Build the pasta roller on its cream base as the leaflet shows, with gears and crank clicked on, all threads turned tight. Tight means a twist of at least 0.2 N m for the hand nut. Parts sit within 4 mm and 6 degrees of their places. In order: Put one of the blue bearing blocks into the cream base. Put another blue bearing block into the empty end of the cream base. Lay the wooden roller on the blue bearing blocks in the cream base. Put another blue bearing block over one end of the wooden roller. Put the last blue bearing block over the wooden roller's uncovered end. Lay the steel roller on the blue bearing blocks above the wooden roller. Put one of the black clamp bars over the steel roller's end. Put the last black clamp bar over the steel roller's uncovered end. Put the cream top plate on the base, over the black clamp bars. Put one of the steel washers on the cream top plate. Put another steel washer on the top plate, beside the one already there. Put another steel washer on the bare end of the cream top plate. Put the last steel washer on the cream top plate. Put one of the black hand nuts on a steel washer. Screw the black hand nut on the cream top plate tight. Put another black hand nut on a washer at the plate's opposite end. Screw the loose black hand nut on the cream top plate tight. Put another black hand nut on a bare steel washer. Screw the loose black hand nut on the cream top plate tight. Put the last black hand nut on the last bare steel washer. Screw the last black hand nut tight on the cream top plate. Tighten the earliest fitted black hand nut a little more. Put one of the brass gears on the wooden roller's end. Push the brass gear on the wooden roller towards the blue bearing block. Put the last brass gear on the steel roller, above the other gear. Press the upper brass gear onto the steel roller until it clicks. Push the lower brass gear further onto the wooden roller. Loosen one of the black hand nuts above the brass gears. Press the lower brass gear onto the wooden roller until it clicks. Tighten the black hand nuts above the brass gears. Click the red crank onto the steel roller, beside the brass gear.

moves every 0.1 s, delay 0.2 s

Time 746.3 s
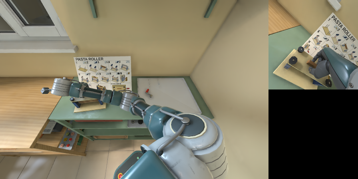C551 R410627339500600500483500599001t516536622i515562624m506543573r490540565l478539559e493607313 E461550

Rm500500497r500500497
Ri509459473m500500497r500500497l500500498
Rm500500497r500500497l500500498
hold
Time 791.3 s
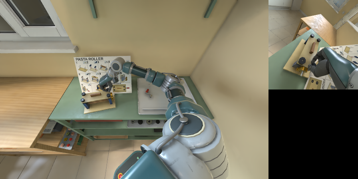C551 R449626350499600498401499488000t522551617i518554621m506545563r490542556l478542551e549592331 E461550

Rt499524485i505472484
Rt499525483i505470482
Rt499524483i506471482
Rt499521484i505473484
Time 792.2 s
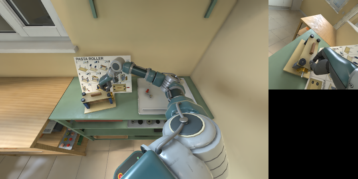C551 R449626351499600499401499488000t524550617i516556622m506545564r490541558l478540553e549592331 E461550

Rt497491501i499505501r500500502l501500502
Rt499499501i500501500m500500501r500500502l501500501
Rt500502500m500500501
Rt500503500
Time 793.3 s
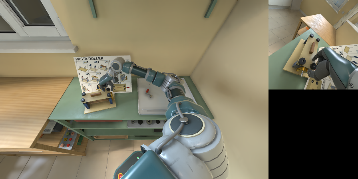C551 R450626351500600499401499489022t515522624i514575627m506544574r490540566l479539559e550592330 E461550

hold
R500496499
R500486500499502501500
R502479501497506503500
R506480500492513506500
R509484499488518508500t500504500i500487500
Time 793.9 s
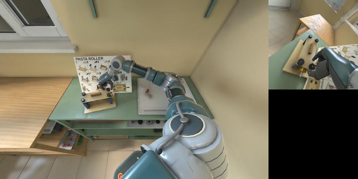C551 R450622351498600498400498491022t515522624i514575627m506544574r490540566l479539559e550591331 E461550

R510488499486521510500t500509500
R510490499486522510500t500512500
R510491498486522510500t500502500i500493499
R510491497486522510500t501510497i502486495m500500498r500500498l500500499
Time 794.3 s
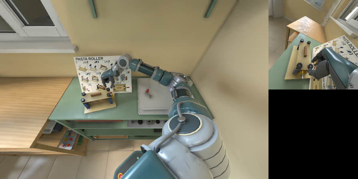C551 R453616351483597482403487519011t515528625i515564628m506544574r490540566l479539559e558590329 E461550

R511491497486522511500t500504500i499500500m500500501r500501500l500500501
R511492498486522511500i499504500m500500501r500501500l500500501
R510495498486521510500i498506501m500500501r500500501l500500501
R510502497485522510500
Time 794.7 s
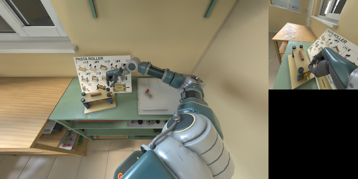C551 R457612351461587472417480553000t515536624i516557626m506544574r490540566l479539559e570588323 E461550

R510514497485522510500
R510526496486522510500
R509539496486521511500
R508549496487520510500
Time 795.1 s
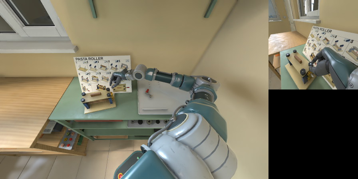C551 R461615351439573470442484580001t515536625i515560627m506544574r490540566l478539560e581584318 E461550

R507552496488519509500
R506547497490516508500
R505536497492512506500
R503524497495508503500
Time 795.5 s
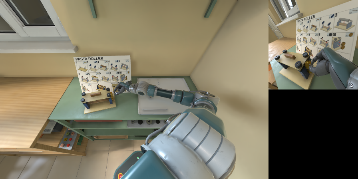C551 R464635350422558477468495595001t515536625i515560627m506544574r490540566l478539560e584598306 E461550

R501511498498504501500
R500503499
hold
hold
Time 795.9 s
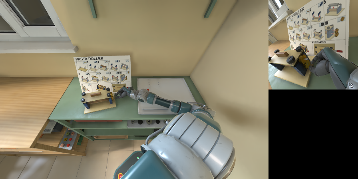C551 R465643350417553482478500598001t515536625i515560627m506544574r490540566l478539560e583610295 E461550

hold
R499499498
R497499499
R494499500
R493500500
R494499499
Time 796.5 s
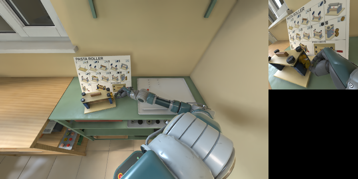C551 R465643350417553481478500598001t515536625i515560627m506544574r490540566l478539560e582610295 E461550

R495499498
R495500497
R495500498
R495499498
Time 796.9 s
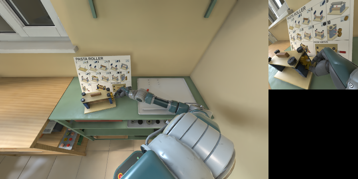C551 R462643350417553481478500598001t515536625i515560627m506544574r490540566l478539560e580612296 E461550

R495499498
R500499499
Ri500499500
hold
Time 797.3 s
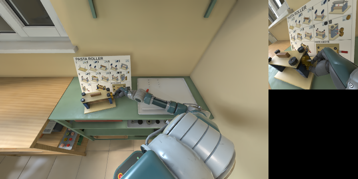C551 R461644350418553482478500598001t515536625i515560626m506544574r490540566l478539560e578614295 E461550

Ri499500500
hold
Ri500499500
R499500498i500499499
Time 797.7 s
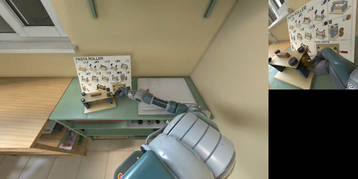C551 R461643350417553481478500598001t515536625i515560627m506544574r490540566l478539560e579613296 E461550

R496501497
R492501496i500498499
R489502495i500498499
R487503494i500498499
R488503494
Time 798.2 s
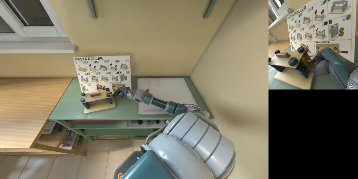C551 R460644350417553482478499598002t515535625i516559626m506544574r490540566l478539560e577615295 E461550

Rt501503499
Ri500498500
Rt501504499i500499500
Rt501510498i500495499m500500499r500500499l500500499
R497500495t502516495i502490496m500500497r500500497l501500497
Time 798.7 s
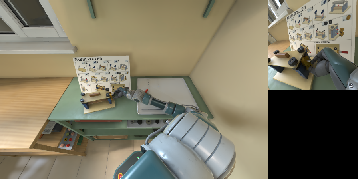C551 R458644350418554483479499598002t515533625i516559625m506544574r490540566l478539560e575616294 E461550

R505499497t502519494i502486495
R505499499t502514495i502488496m500500497r500500497l501501497
R503498501t501510497i501494498m500500497r500500497l501501497
R501498501t501507497i500498499m500500497r500500497
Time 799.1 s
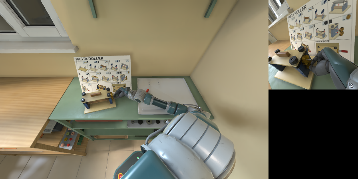C551 R461644350418554482478500598000t515539624i517552623m506544572r490540564l479539557e578614295 E461550

Rt501505498i500501500m500500497r500500497l500500498
Rt500495501i499506503m500499504r500500503l500499502
Rm500500506
Rm500500505
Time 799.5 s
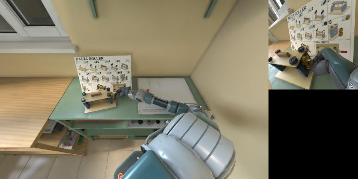C551 R462643350417553481478500598000t515540623i517553623m506544568r490540560l479540554e580613296 E461550

R501499499t500495501i499504500r500500502l500500502
R504499499t500491500i499509499r500500502
R506500500t500487500i499514500l500500502
Rt500486500i500515500
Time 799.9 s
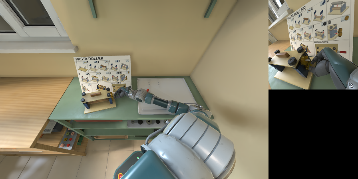C551 R462643350417553481478500598002t515534625i516559626m506544574r490540565l479539558e580613296 E461550

R500498499t500490500
R496495499500499500500i500505500
R493492499
R492492498500499500500
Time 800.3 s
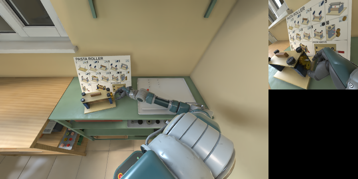C551 R463643351417553481478500597025t515519625i515575625m506544574r490540566l479539559e581611296 E461550

R491494497
R494497498500499500500
R498499498
hold
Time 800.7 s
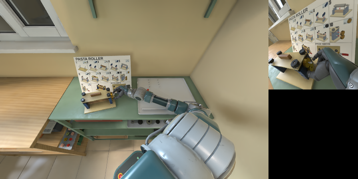C551 R460640350418553480476500597026t515518625i515575626m506544574r490540566l479539559e579612298 E461550

hold
R499499499
R497499498
R495500498
R495500497
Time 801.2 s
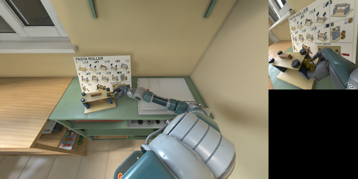C551 R460640350418553480476500597026t515518625i515575626m506544574r490540566l479539559e579612298 E461550

R495499497
R495499497
R495499498
R500500499
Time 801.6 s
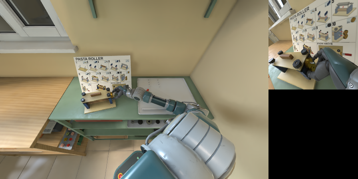C551 R458640350418553480476500597026t515518625i515575626m506544574r490540566l479539559e577613298 E461550

hold
hold
hold
hold
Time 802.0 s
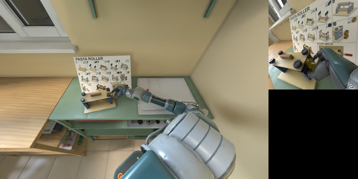C551 R458640350418553479476500597027t515518624i515575626m506544574r490540566l479539559e577613298 E461550

Rt501500500
R499500498
R496500497
R493500497
R490501496t502500500
R489502496
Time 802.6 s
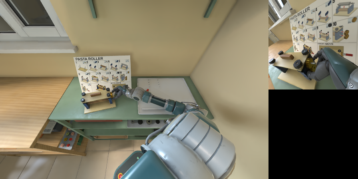C551 R457640350418553479476500597027t513518624i515575626m506544574r490540566l479539559e576614298 E461550

R490502495t505500500
Rt506501500
Ri501502500
Rt507501501
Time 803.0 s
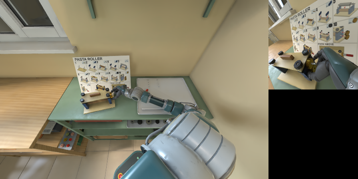C551 R455640350418554480476500597027t512517624i515575625m506544574r490540566l479539559e573615298 E461550

Rt508502501
hold
R492502496t509501501
R499501497t510501501
R506501499
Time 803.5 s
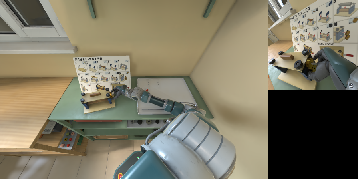C551 R455640350418554480476500597027t512518624i515575625m506544574r490540566l479539559e573615298 E461550

R505499500t510500501
Ri500499500
R501499499
Rt504500500
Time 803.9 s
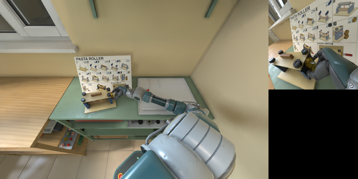C551 R459641350418554479475500597026t517519625i516577625m506544574r490540566l479539559e578613298 E461550

R501499499t501499500
R507499500t499499500
R513501502t495499499
R513506502t494500499
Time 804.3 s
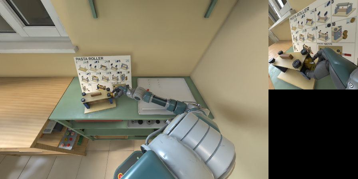C551 R459640350418553479476500597026t522518625i516576625m506544574r490540566l479539559e578612298 E461550

R508510501t495504499i499498500
R503507500t498509500i500492500
R500502499500501501500t499511500i500489500
Rt500510500i501488500
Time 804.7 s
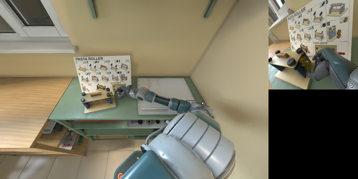C551 R464643351418553480476500597026t516519624i515575625m506544574r490540566l479539559e581609298 E461550

Rt500510500i501488500
Rt500503499i500495499
Rt502520493i503480492m500500498r500500498l500500499
Rt500502500i500497500m500500501r500500501l500500501
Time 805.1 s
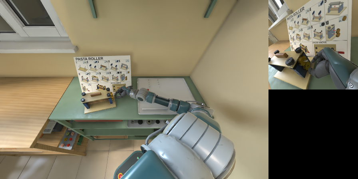C551 R464643352417552480477500597006t515531624i516562626m506544574r490540566l479539559e581610297 E461550

Ri499502502m500500501r500500501l500500501
Rt499496503i499505503
Rt501510497i502490496m500500499r500500499l500500499
R499498497t500500501i500500501m499500500r499500500l501500500
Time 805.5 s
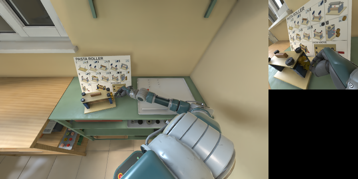C551 R464643351417552480477500597000t516537623i516555625m506544574r490540566l478539560e581610297 E461550

R498497496t500499501i500502501
R497498496i499504501
R497499496
R496499497m501500500
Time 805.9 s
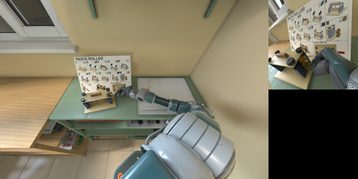C551 R464643351417552480477500597000t515538624i516555626m506544574r490540566l479539560e581610297 E461550

R495499498r501500500
R494500498
R495500497
R495499497
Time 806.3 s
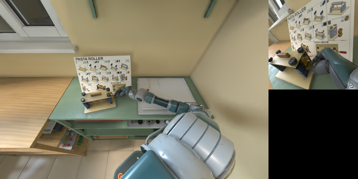C551 R462643350417552480477500597000t515537625i516556625m506544574r490540566l479539560e580612296 E461550

R500499498
hold
hold
hold
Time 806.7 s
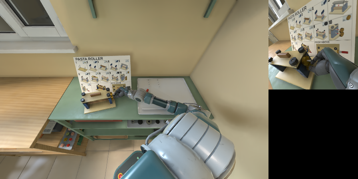C551 R461643350417552480477500597000t515537625i516556625m507544574r491540566l479539560e579613296 E461550

hold
Ri500501501
R498500498
R482508495
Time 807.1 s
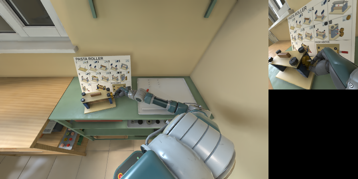C551 R461643350417552480477500597000t515537625i516556625m507544574r491540566l479539560e579613296 E461550

R465516490
R464517487
R471514487t499507498i499508502
R489502492
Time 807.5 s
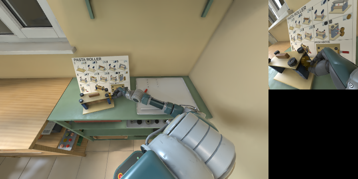C551 R454645350417552482478499598000t516532626i517552624m507544574r491540566l479539560e571617295 E461550

R506494496t499508498i498510503
R509492499t500506498
Rt500501499
Rt500498500i500498499
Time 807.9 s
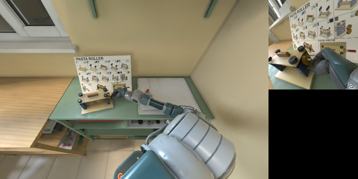C551 R457643349417553481477500597000t515538624i516559626m507544574r491540566l479539560e574618294 E461550

Ri501496499
Rt500498501
hold
hold
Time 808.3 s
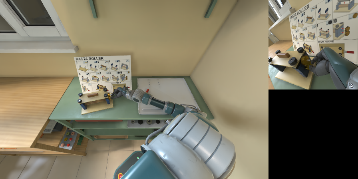C551 R457643349417552480477500597000t515538624i516558626m507544574r491540566l479539560e576616295 E461550

hold
hold
R501499499
hold
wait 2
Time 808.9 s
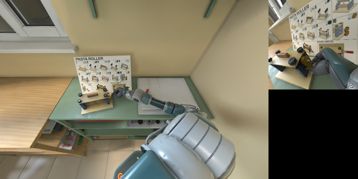C551 R457643349417552480477500597000t515537624i516557626m507544574r491540566l479539560e576616295 E461550

R506489500500499500500t500495500i499504500
R512476502502496500500t500490500i499510500
R510461501506489499500t500487500i499513500
R503452498510482498500
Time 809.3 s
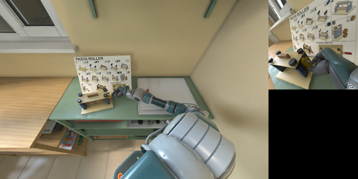C551 R459640350417552479476500597002t515535624i516559626m507544574r491540566l479539560e577614296 E461550

R499454497511482498500
R499462497509484498500
R498466497508485498500
R497462497510483498500
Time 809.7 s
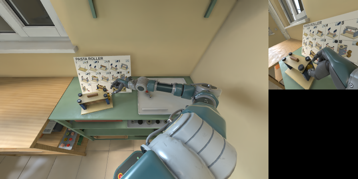C551 R460621349425558469454488588018t515524624i515570626m507544574r491540566l479539560e584590312 E461550

R494456493513478499500
R493454489514475499500e488512506
R493461487515474499500e483517508
R496472485515474498500
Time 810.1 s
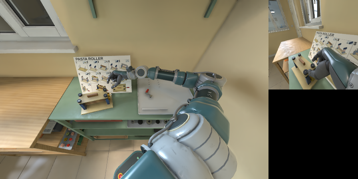C551 R459605347436566460432476569019t515523624i515570626m507544574r491540566l479539560e583578318 E461550

R498482482515474498500
R499490479515474498500
R500493478515474498500
R500494478515474498500
